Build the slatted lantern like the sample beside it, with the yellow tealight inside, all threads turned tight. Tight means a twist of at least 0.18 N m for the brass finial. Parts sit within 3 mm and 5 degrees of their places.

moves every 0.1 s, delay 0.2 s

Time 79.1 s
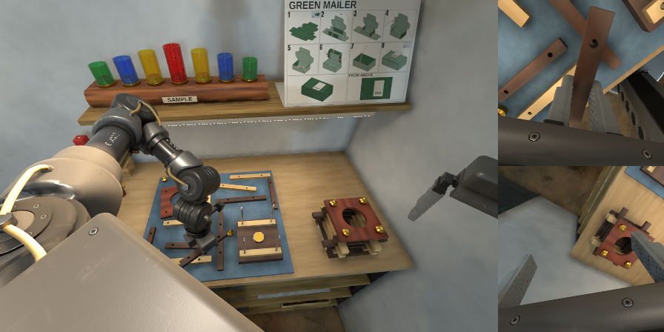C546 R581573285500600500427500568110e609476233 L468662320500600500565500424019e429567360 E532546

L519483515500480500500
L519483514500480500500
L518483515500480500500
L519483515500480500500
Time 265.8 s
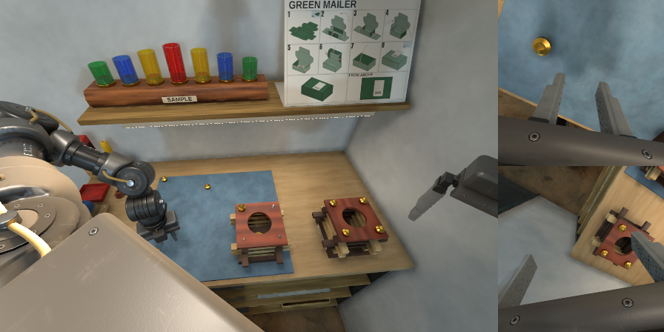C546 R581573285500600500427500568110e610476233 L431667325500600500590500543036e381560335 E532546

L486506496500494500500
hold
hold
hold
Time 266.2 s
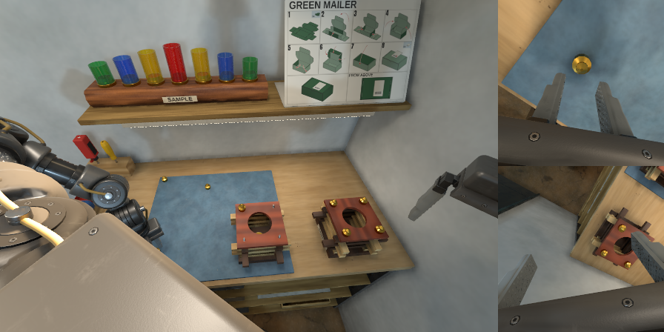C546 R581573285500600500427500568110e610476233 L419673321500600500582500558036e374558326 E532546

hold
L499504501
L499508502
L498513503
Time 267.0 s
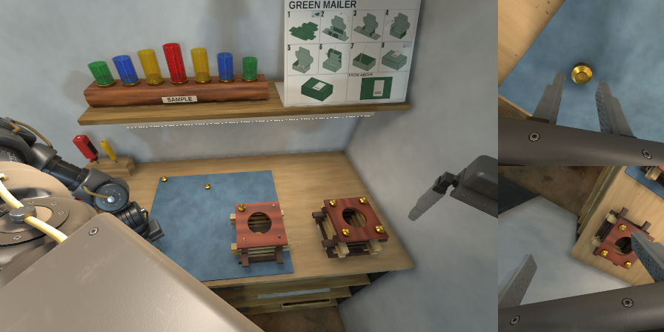C546 R581573285500600500427500568110e610476233 L418678323500600500582500558036e376560328 E532546

L500509500e502508500
L500505500
hold
hold
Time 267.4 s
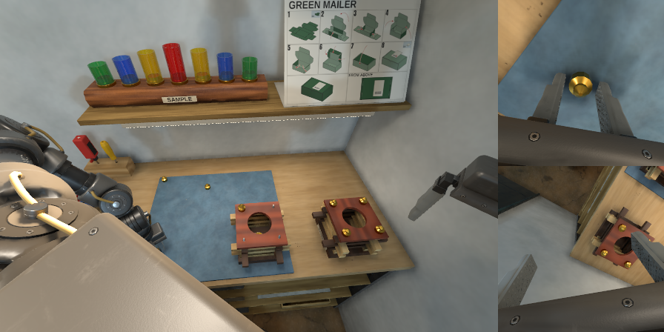C546 R581573285500600500427500568110e610476233 L418683323500600500582500558036e378564330 E532546

L500500499500500500480
hold
hold
L500499500
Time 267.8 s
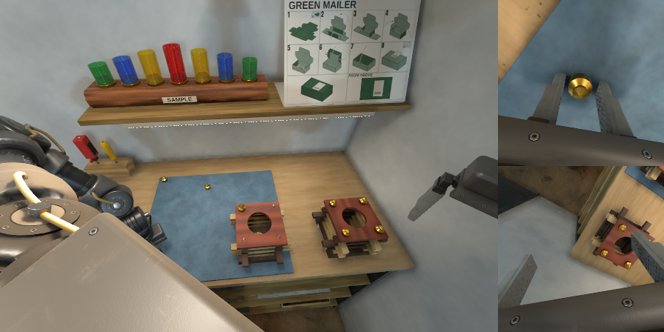C546 R581573285500600500427500568110e610476233 L418684323500600500582500558029e378565330 E532546

hold
L500499500500500500491
L500500500
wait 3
L501490500
L504481500
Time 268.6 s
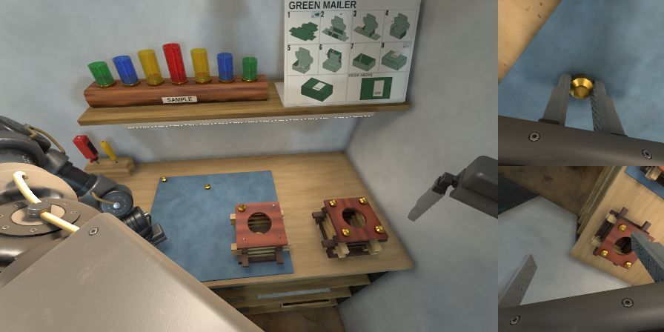C546 R581573285500600500427500568110e610476233 L418684323500600500582500558024e378565330 E532546

L516473501500498500500
L530468503500497500500
L540469504500496500500
L546472505500496500500
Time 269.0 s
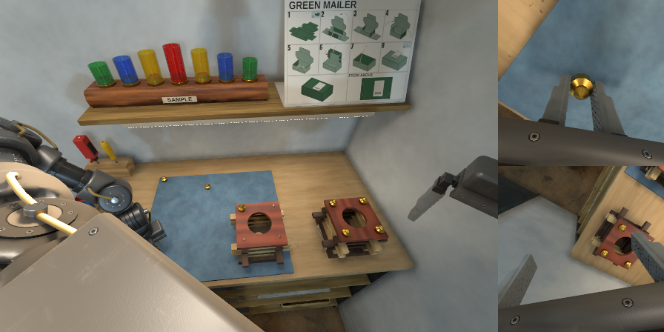C546 R581573285500600500427500568110e610476233 L421677323500600500581499559024e376562329 E532546

L547475504500496501500
L547475504500496501500e547504540
L548474504500496500500
L548474504499495500500
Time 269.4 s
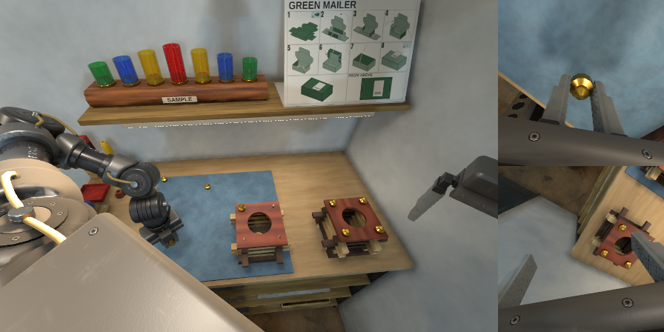C546 R581573285500600500427500568110e610476233 L438665325500600501578499563024e386564339 E532546

L547475503499495500500
L548475503500495500500e564481531
L547477501500496501500e568476527
L549479498500496500500e569472521
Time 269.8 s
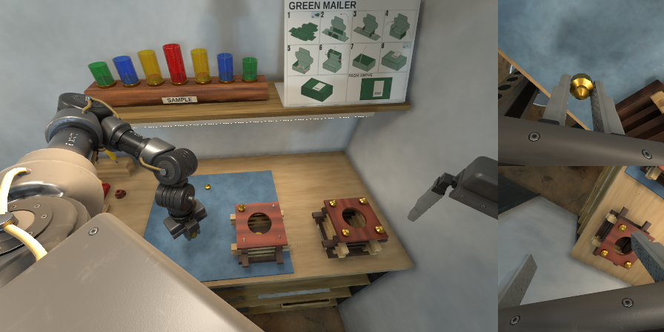C546 R581573285500600500427500568110e610476233 L458655327501600500574500568024e409563354 E532546

L550483492500495500500e572474515
L550486488500495500500e571481508
L548490483500495500500e568489501
L545494480499496500500e563494497
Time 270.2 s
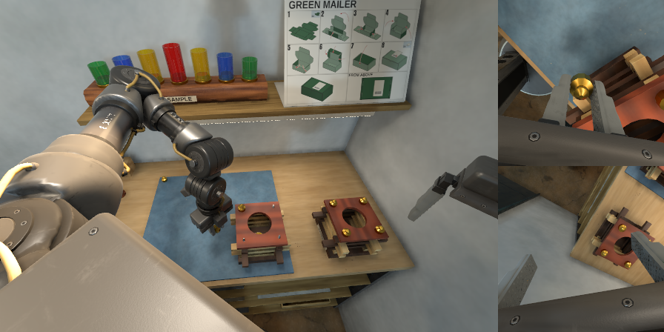C546 R581573285500600500427500568110e610476233 L479646326500600501569499572024e439551363 E532546

L536497482499497499500
L524499487500498499500
L511500493
hold
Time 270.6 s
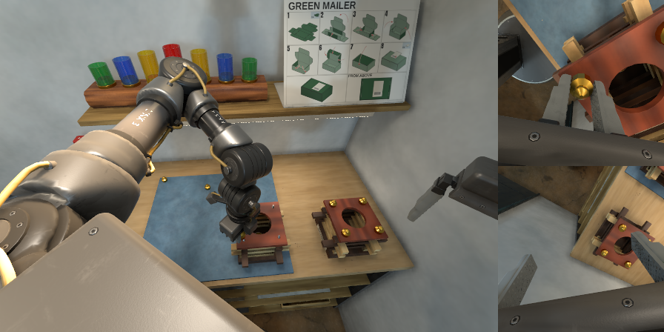C546 R581574285500600500427500568110e609476233 L497643319500600500565500576024e464549363 E532546

hold
hold
hold
L500500500
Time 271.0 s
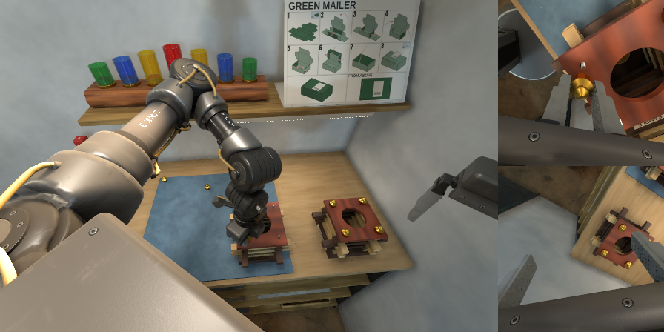C546 R581574285500600500427500568110e610476233 L500643317500600500564499577024e469549362 E532546

L498501502
L496502503
L495503504
L496503504
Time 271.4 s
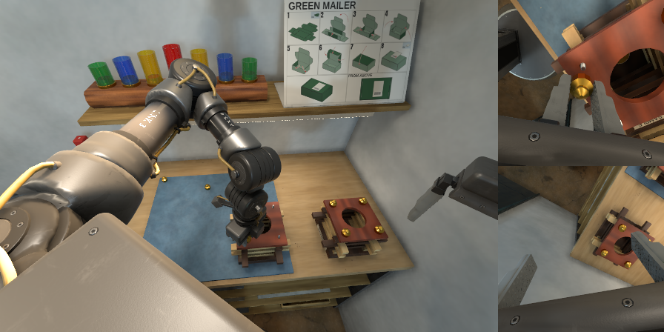C546 R581574285500600500427500568110e610476233 L500643317500600500564500577024e468549362 E532546

L496503503
L497503502
L499504501
L500504501
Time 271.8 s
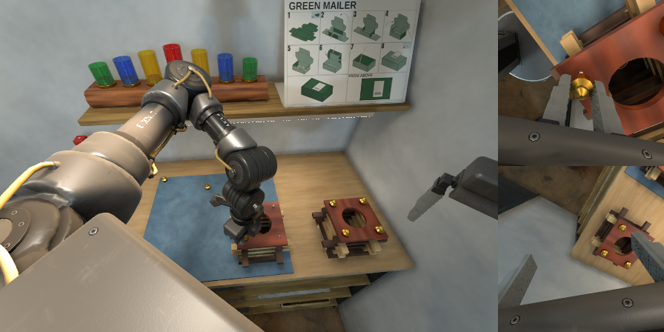C546 R581573285500600500427500568110e610476233 L498645319500600500564500577024e465550362 E532546

L500504500
L499504500
L500505500
L500505500
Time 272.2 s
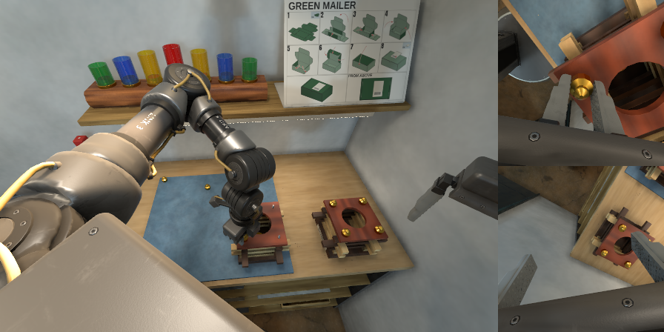C546 R581574285500600500427500568110e610476233 L498646319500600500564500577024e464552363 E532546

L500505500
L500500500
hold
hold
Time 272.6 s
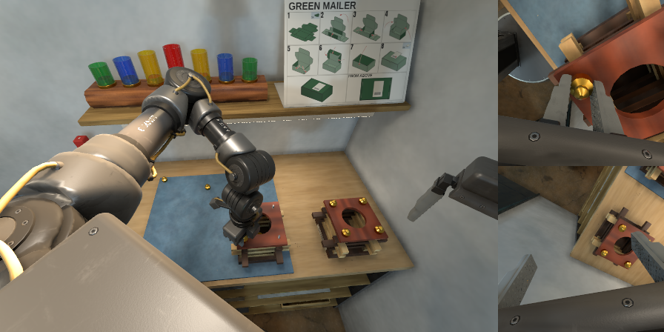C546 R581574285500600500427500568110e610476233 L498648319500600500564499577023e464554363 E532546

hold
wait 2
L500500500500522500500
L500500500500544501500
L500500500500554500500
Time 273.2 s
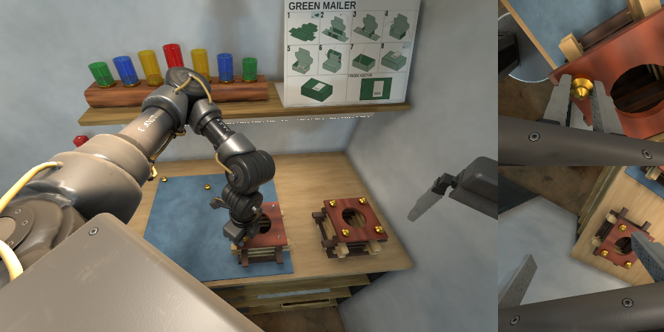C546 R581573285500600500427500568110e610476233 L498648319500600500564499577023e464554363 E532546

L501501501500555500500e500499500
L501501501500555500500
L501501501500555500500
L501501501500555500500
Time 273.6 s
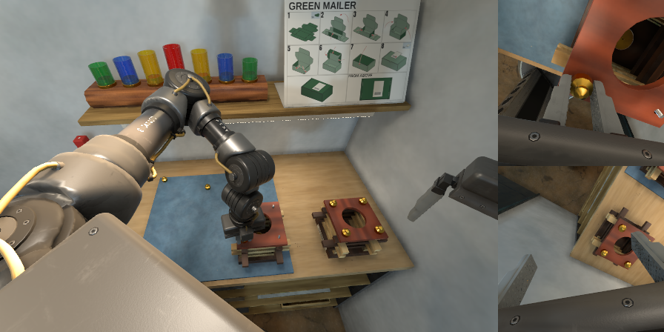C546 R581573285500600500427500568110e610476233 L498648319500600500596500527023e464554363 E532546

L502501501500555500500
L502501501500555500500e502500499
L502501501500556500500
L502501500500555500500
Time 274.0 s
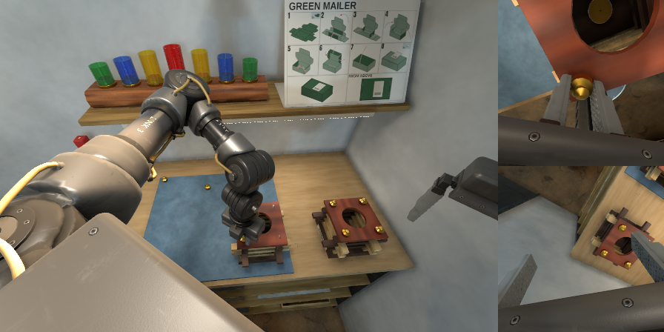C546 R581574285500600500427500568110e610476233 L497648319500600500581500441023e463555363 E532546

L502501500500555500500
L503501500500555500500
L503501500500555500500e504496500
L502501500500556500500e507488500
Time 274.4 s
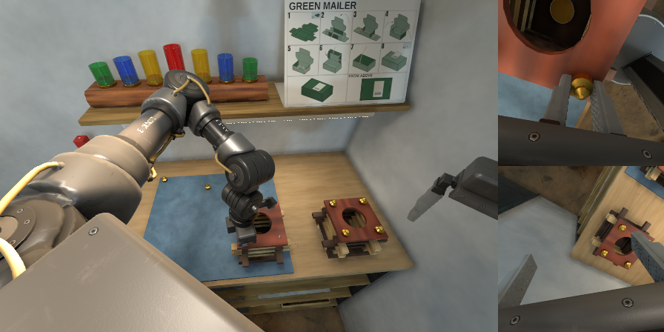C546 R581573285500600500427500568110e610476233 L497648319500600500523500403023e463555363 E532546

L502501499500555500500
L502501499500556500500e504496500
L502501499500556500500
L502501499500555500500
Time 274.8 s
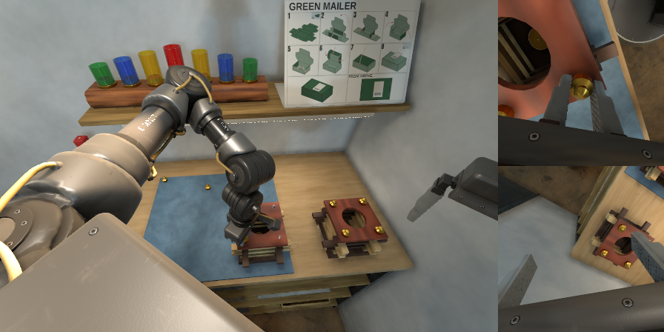C546 R581574285500600500427500568110e610476233 L497648319500600500438500421023e465553363 E532546

L502501499500554500500
L501501499500555500500e500502500
L501502499500549500510
L501501499500510500500
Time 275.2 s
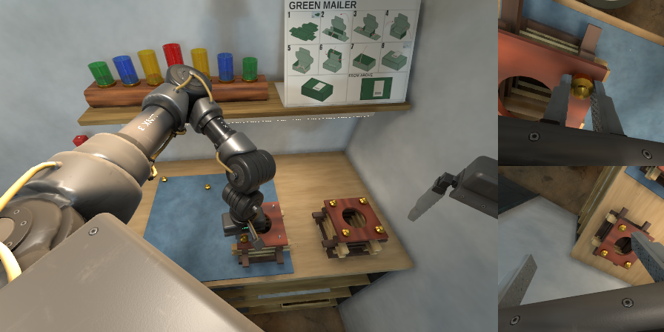C546 R581573285500600500427500568110e610476233 L498648319500600500401500489023e465553362 E532546

L500501499500468500500e502500499
L500500499500446500500
L500500500500443499500
L500500500500443500500e500498501
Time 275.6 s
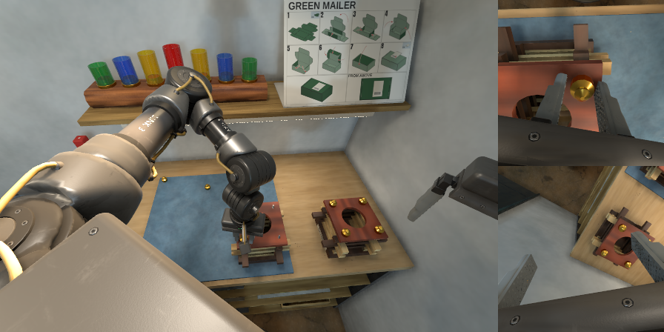C546 R581574285500600500427500568110e610476233 L498648319500600500400500507033e465553362 E532546

L500500500500442500500
L500499500500442500500
L500499500500442500500e500498500
L500500500500442500500
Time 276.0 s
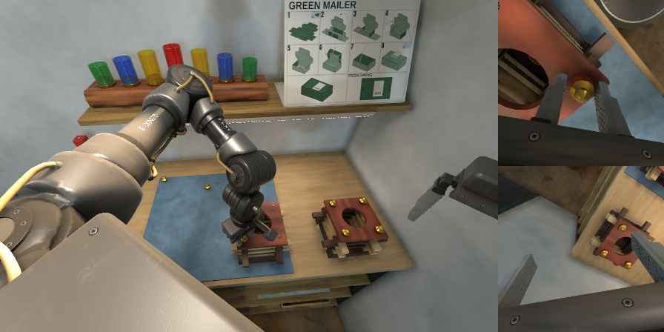C546 R581573285500600500427500568110e610476233 L498648319500600500427500431033e465552362 E532546

L500500500500443500500
L499500499500443500500e502498499
L500500500500442500500
L500500500500443500500
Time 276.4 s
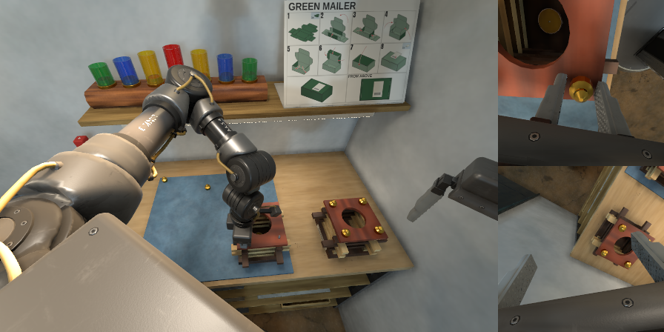C546 R581574285500600500427500568110e610476233 L498649319500600500502500400033e465553362 E532546

L500499500500443500500
L500499499500443500500e503496499
L500500500500442500500
L500500500501442500500
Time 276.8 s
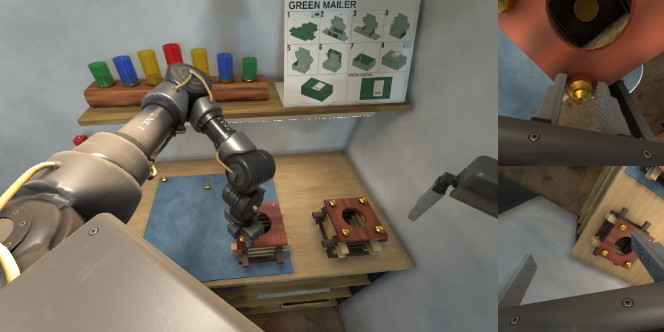C546 R581573285500600500427500568110e610476233 L498648319500600500576500435033e465552363 E532546

L500499500500442500500
L500499500500442500500e501498500
L500500500500442500500
L500500500500443500500
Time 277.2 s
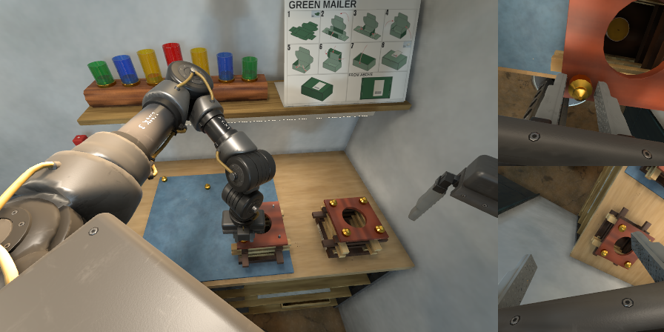C546 R581573285500600500427500568110e610476233 L498647319500600500599500513033e465551362 E532546

Re500499500 L500500499500443500500e502497500
L500500500500442500500
L500499500500442500500
L500500499500443500500
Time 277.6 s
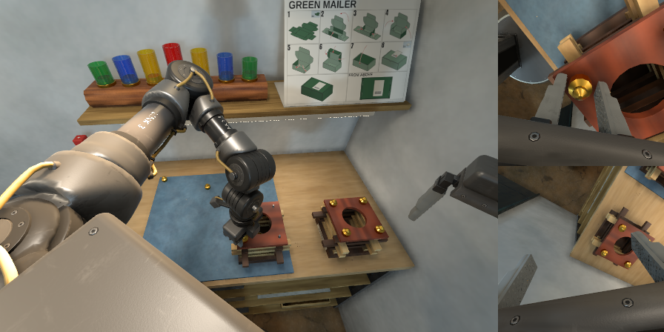C546 R581573285500600500427500568110e610476233 L498648319500600500557500582033e466550362 E532546

Re500499500 L500500499500447500500e501497500
L500500500500466500500
L500499500500486500500
L500500500
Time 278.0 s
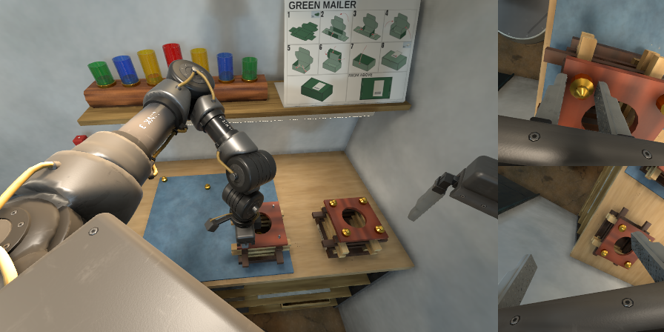C546 R581573285500600500427500568110e609476233 L498648319500600500489500599033e467550362 E532546

hold
hold
L500500500500522500483
L500500500500543500500
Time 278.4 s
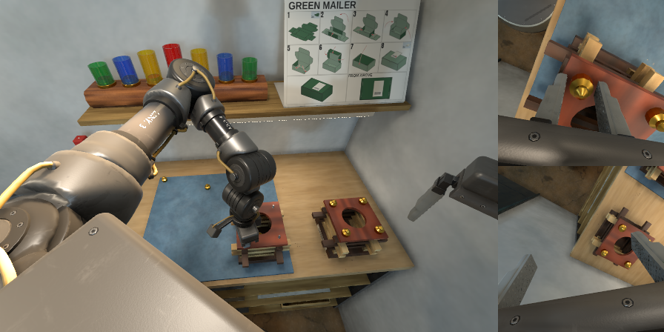C546 R581573285500600500427500568110e609476233 L498648319500600500468500595033e467550362 E532546

L500500500500553500500
L500500500500554500500e500499501
L500500500500554500500
L500500500500553500500
